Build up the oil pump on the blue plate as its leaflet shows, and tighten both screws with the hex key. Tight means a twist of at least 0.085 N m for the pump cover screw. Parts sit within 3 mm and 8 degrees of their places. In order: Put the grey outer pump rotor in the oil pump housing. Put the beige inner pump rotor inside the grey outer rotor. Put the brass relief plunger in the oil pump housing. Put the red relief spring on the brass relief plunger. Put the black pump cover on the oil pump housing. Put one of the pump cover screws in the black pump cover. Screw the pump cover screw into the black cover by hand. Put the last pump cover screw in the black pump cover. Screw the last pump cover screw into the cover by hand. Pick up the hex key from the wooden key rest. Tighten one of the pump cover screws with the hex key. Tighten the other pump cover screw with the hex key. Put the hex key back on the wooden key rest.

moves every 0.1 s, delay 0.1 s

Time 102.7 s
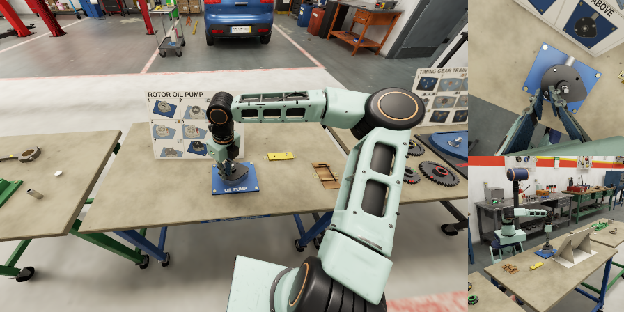C548 R491632343500600500567500574017e576552321 E512548

R500499500500501500483
R500499499500506500500
R500499499500526500500e498491496
R500500499500548501500
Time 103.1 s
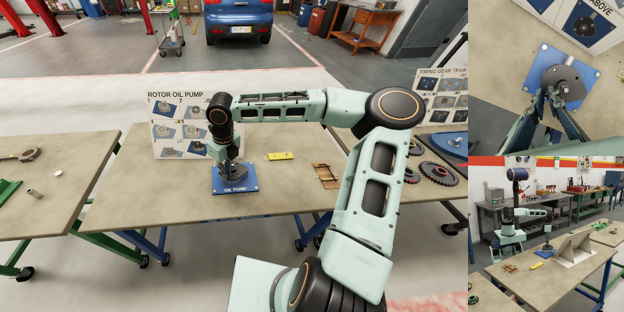C548 R491632343500600500574500568009e576550320 E512548

R500500499500558501500e495478489
R500500500500559500500
R500500499500559500500e490476488
R500500499501560500500
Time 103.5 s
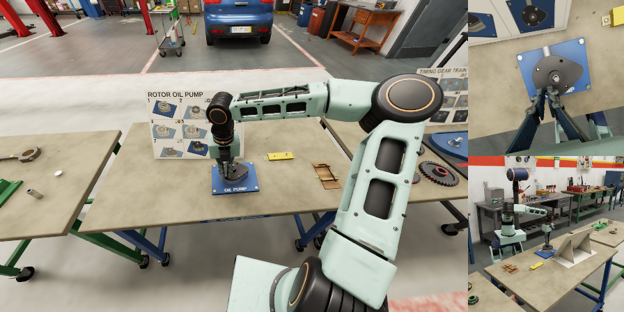C548 R491632343500600500599500489009e572540315 E512548

R500500499501559500500e487476486
R500500499500560500500
R500500499500560500500
R500500499500560500500e483477485
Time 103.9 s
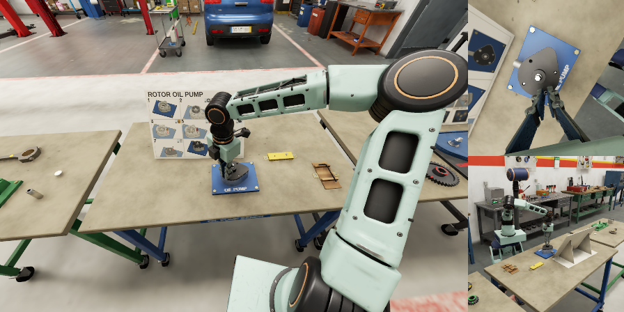C548 R491631343500600500553500415009e566529309 E512548

R500500499501559500500
R500501499501559500500
R500501499500560500500e481481484
R500501499500559500500
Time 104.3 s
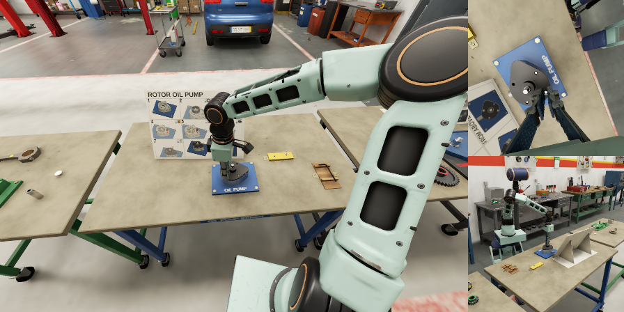C548 R491632344500600500478500402009e559522304 E512548

R500501499500559500500e481485485
R500501499500560500500
R500501498500559500500
R500501498501559500500e482489487
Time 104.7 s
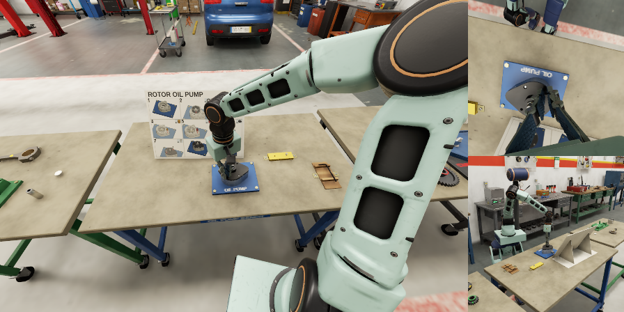C548 R492631344500600500406500466009e549514296 E512548

R500501498501559500500
R500501499500559500500
R500501499500559500500
R500500499500559500500
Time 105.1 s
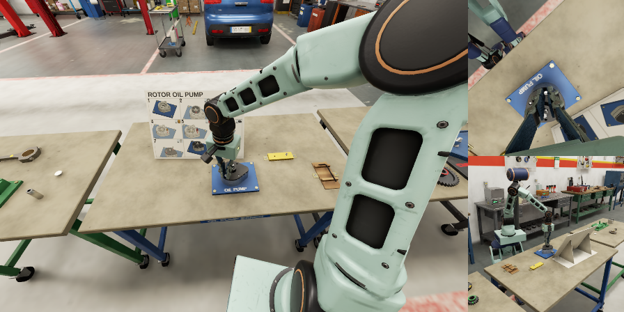C548 R492632344500600500415500552009e541511291 E512548

R500500499500560500500e489496493
R500500499500559500500
R500500499500559500500
R500500499500560500500
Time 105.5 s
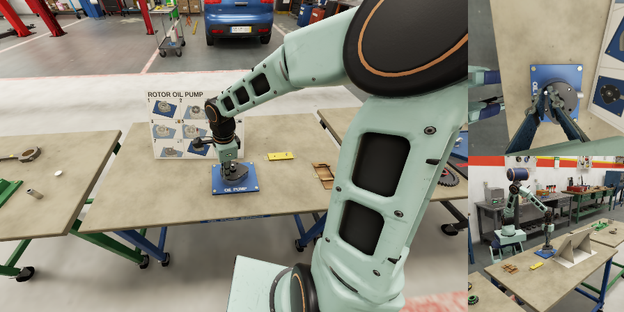C548 R492632344500600500476500597009e537510289 E512548

R500500499500560500500
R500500499500555500500
R500500499500534500500
R500500499500512500500
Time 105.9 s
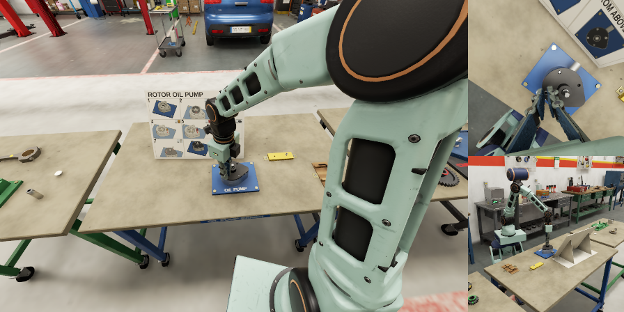C548 R492632344500600500564500576009e532508285 E512548

R500500499500502500500
hold
hold
R500499499500499499510
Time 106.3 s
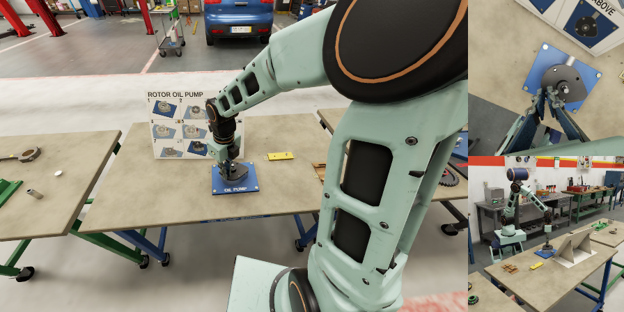C548 R492632344499600500568500573009e532508285 E512548

R500499499500494499508
R500499500500473500500e507501503
R500500500500452500500
R501500500500442500500
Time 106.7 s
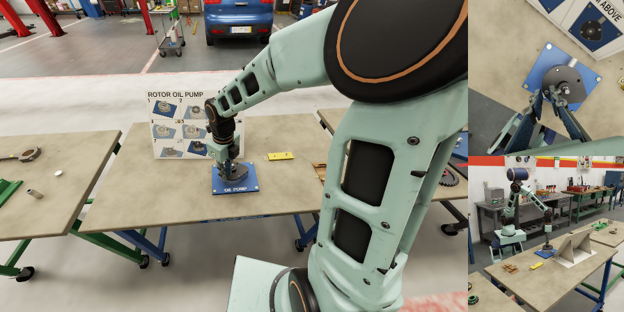C548 R492631344500600500554500584019e533508286 E512548

R500500500500440500500e512503507
R500500500499440500500
R500500501499441500500
R499500500500440500500e514505509
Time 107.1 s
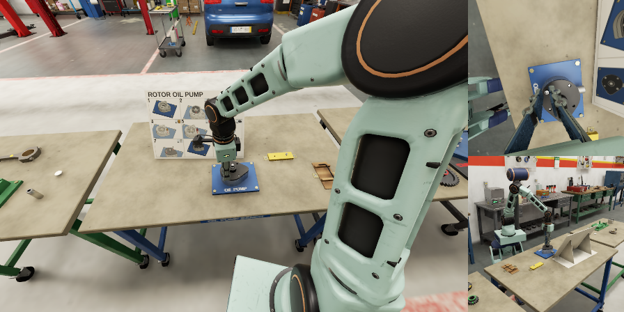C548 R492631344500600500459500591017e539510289 E512548

R500500500500440500500
R501501500499441500500
R500500500499441500500
R500500500500440500500e518509512
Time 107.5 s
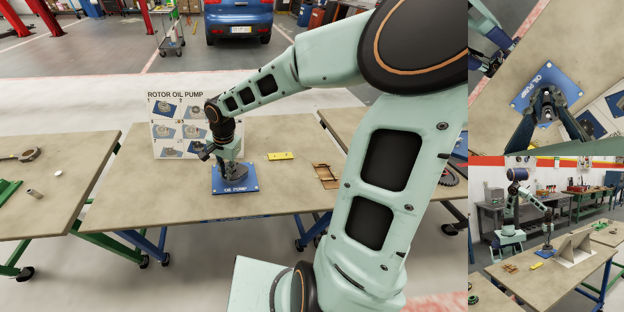C548 R492631344500600500403500526017e545512293 E512548

R500500500500440500500
R500501500500440500500
R500500500500440499500e520514515
R500500500500442499500
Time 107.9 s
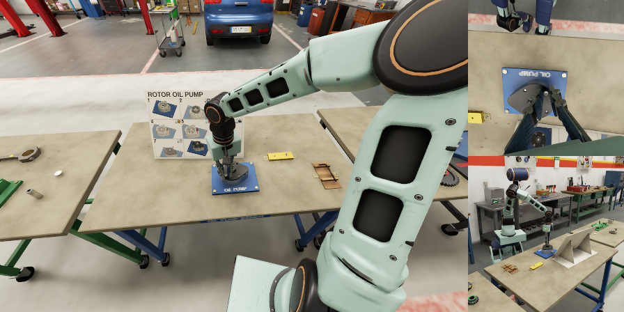C548 R492631343500600500420500440017e554517299 E512548

R500500501499441499500
R500501500499440499500e521519518
R500501500499441500500
R501500500499441500500
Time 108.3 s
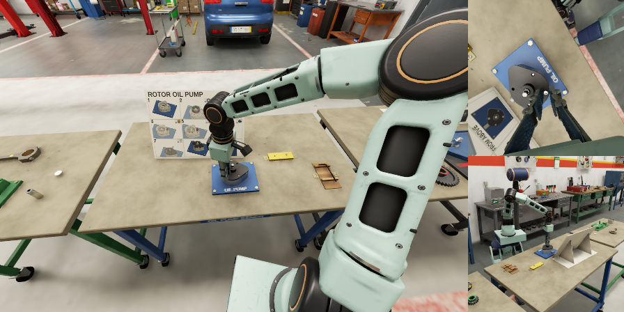C548 R491631343500600500486500401017e560523304 E512548

R500500500500441499500e518523516
R499500500500440499500
R500500500500441500500
R500500500499441500500e514525514
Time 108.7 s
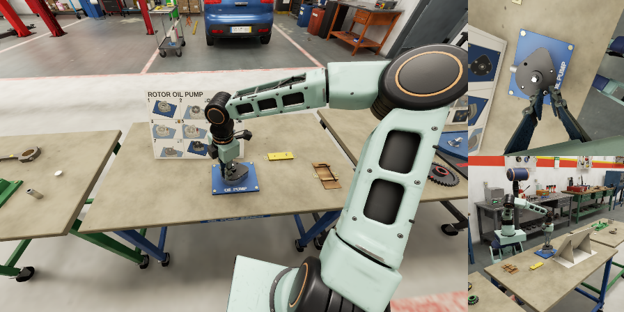C548 R491631343500600500576500435017e570535312 E512548

R500501500499441499500
R499501500500440499500e510525514
R500500499500440499500
R501500500500441499500e508524512
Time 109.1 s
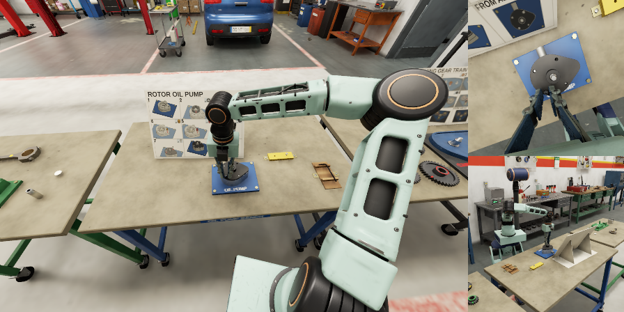C548 R491631343500600500598500519017e575546318 E512548

R499500500499445500500
R499501500499466500500
R500500500500487500500
hold
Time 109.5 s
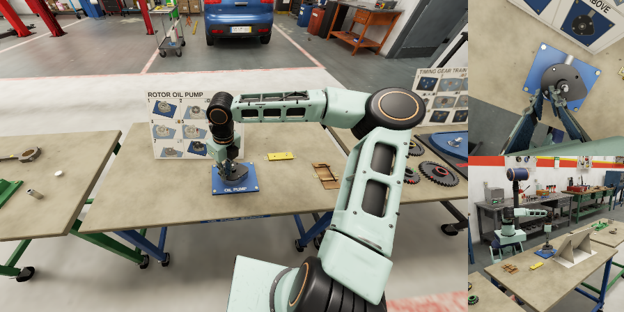C548 R491632343499600500569501573017e576552321 E512548

hold
R500501500500502500483
R500501500500507500500
R500500500500526500500e497491496
